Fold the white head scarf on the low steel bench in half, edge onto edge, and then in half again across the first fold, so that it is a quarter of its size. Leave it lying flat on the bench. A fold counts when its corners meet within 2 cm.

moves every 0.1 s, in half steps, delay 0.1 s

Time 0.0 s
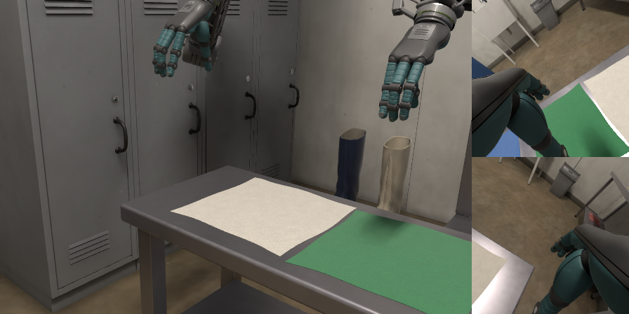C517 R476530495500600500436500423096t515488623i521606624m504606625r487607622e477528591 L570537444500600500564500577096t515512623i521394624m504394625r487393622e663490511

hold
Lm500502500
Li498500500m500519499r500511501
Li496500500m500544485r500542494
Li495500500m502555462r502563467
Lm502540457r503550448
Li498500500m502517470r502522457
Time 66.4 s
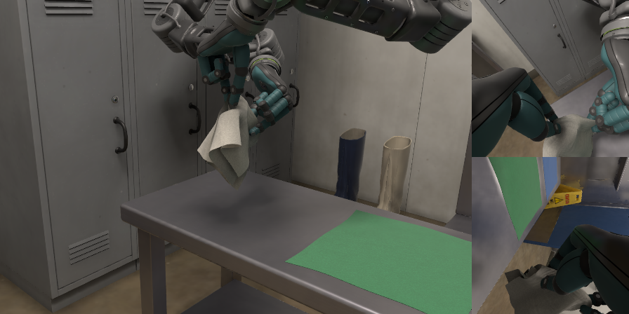C517 R508553460442555440572500431000t514537625i517553626m506544566r490542558e461514574 L498536452505600506575500434000t515466625i517452625m506455563r490457556e590502469

Rt501484499i498520499m500499508r500498507 L500500500
R497500499498500501500t501484500i499519500m500500503r500499505
Rt500493500i500507500m500500502
Rt500499500m500500502
Rm500500502
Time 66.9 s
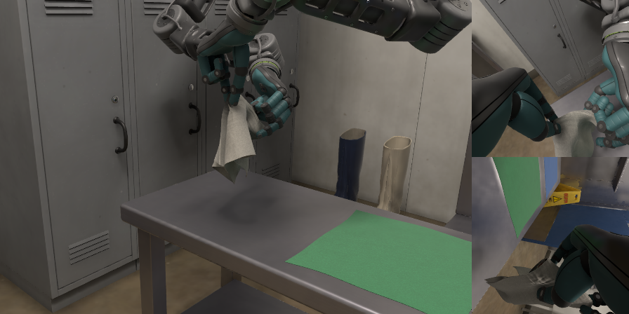C517 R508553460442554439572500431021t515522624i515572625m506543573r490540566e461514575 L498536452505600506575500434000t515466625i517451625m506455563r490457556e590502469

hold
hold
hold
hold
hold
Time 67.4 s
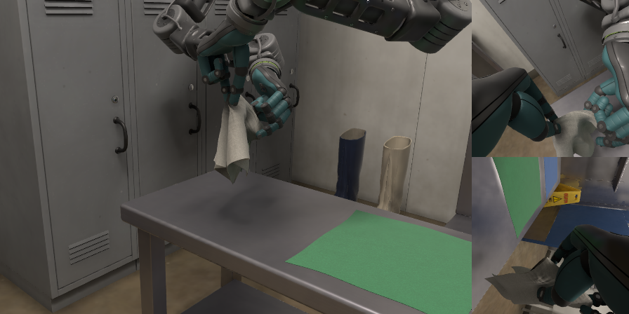C517 R508553460442554439572500431020t515522624i515572625m506543574r490540566e461514575 L498536452505600506575500434000t515466625i517451625m506455563r490457556e590502469

hold
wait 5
R503502501t500496500i500503500
R505502504
R510502513
R512502521
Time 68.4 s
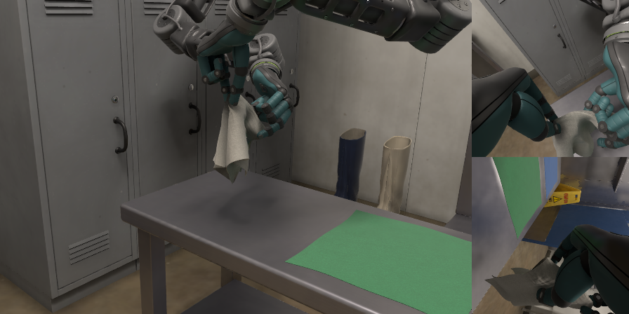C517 R509553461442554439572500431025t515519624i515575625m506543574r490540566e462515575 L498536452505600506575500434000t515466625i517451625m506455563r490457556e590502469

R513502523
R513502520
hold
R504500503
hold
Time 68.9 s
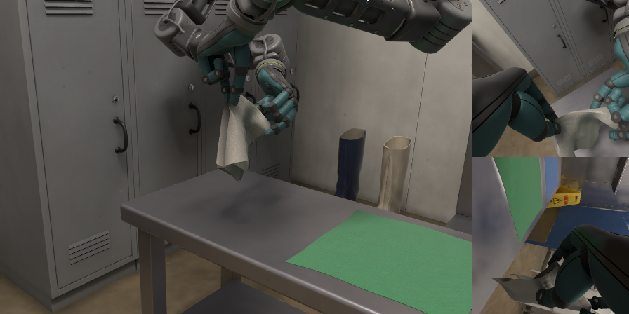C517 R511554465442554439572500431025t515519624i515575625m506543574r490540566e462516577 L498536453505600506575500434000t515466625i517451625m506455563r490457556e590502469

hold
hold
hold
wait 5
R497494499506508494500t500504500i500498500e501494490
R495488496512518489500t500508499i500494499m500500498r500501499
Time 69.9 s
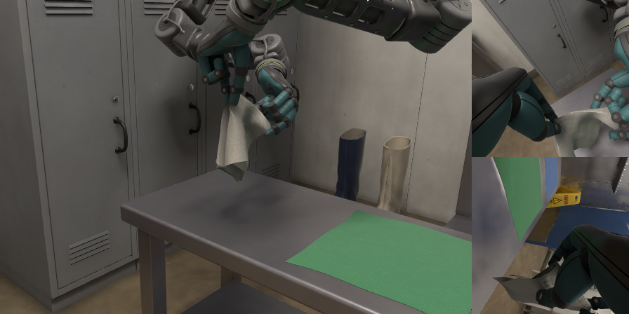C517 R511554465442554440572500431025t515519624i515575625m506543574r490540566e462516577 L498536452505600506575500434000t515466625i517451625m506455563r490457556e590502469

R492480493515524485500t500503500i500499500m500500501r500500501
R489482492514524483500t500507499i500494499m500500499r500500499
R493488495508516489500t501512498i501488498m500500497r500500497
Rt501515497i502486497
Rt499493501i499506501m500500502r500500502
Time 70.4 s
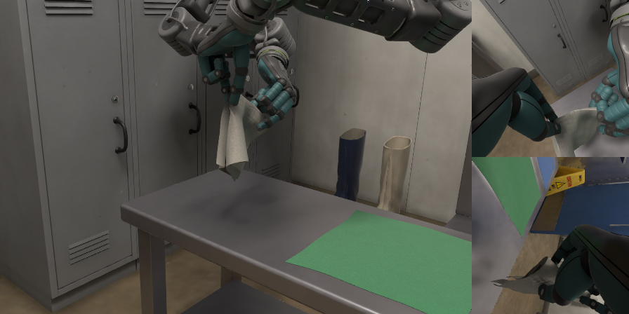C517 R509550464440566456559500419003t516534622i516561623m507543571r490540563e465516573 L498536452505600506575500434000t515466625i517451625m506455563r490457556e590502469

Rm500500502
Rm500500502
Rt500495501m500500502
hold
hold
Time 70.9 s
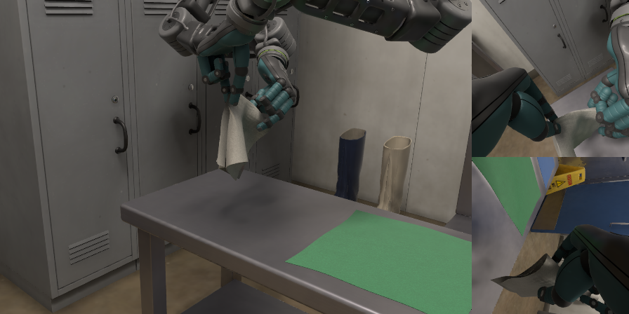C517 R509550464440566456559500419021t515522624i515572625m507543574r490540566e465516574 L498536452505600506575500434000t515466625i517451625m506455563r490457556e590502469

hold
hold
hold
hold
hold
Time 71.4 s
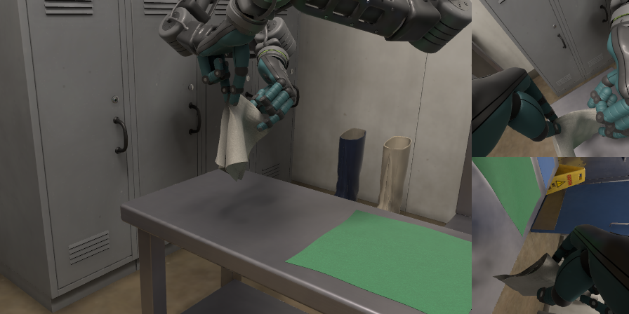C517 R509550464440566456559500419021t515521625i515572625m507543575r490540566e465516574 L498536452505600506575500434000t515466625i517451625m506455563r490457556e590502469

hold
hold
hold
hold
Rt500504500i500499501
Rt500512500i500490501
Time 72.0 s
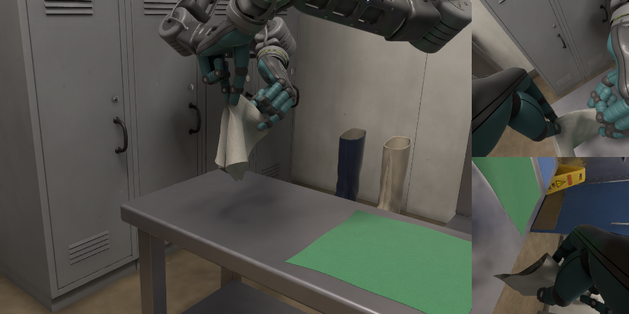C517 R509550464440566456559500419020t515522625i515573625m507543575r490540566e465516574 L498536452505600506575500434000t515466625i517451625m506455563r490457556e590502469

Rt500507500i501488500
Rt500506500i500492500
Rt500501499i500496499
Rt501508498i501492498m500501498r500500499
Rt501514496i502485495m500500497r500500497
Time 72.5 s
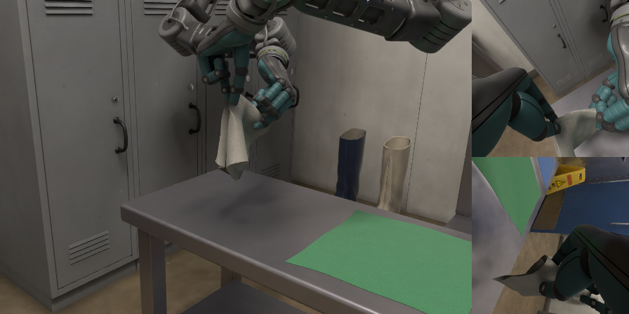C517 R509550464440566456559500419006t515531624i515561625m507543575r490540566e465516574 L498536452505600506575500434000t515466625i517451625m506455563r490457556e590502469

Rt502516495i503485494m500500497
Rt501512496m500500497r500500497
R497502499t501510497i502491497m500500497r500500497
R496506497m500500497r500500497
R494510497t500508497i501491497m500500497r500500497
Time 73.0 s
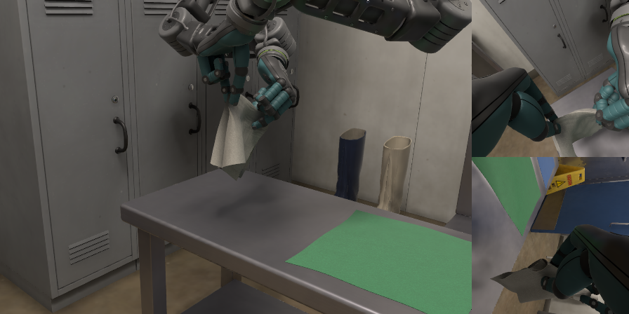C517 R509551464440566456559500419000t516538623i517554624m507544569r490540561e465516574 L498536452505600506575500434000t515466625i517451625m506455563r490457556e590502469

R495510496t499507498i500493498m500500497r500500497
R495508496t500504499i500496499m500500497
Rt500502500i500499500m500500497r500501498
Rt500501500m500501498
Rt499500500i500500501m500500501r500501501
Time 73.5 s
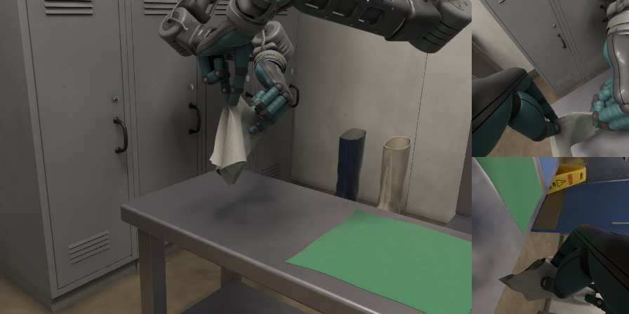C517 R508552463440566456559500419000t516538624i517554624m507544564r490541557e465516574 L498536452505600506575500434000t515466625i517451625m506455563r490457556e590502469

Rm500500503r500500503
Rm500500504r500500503
Rm500500504r500500503
Rr500499503
Rm499500503
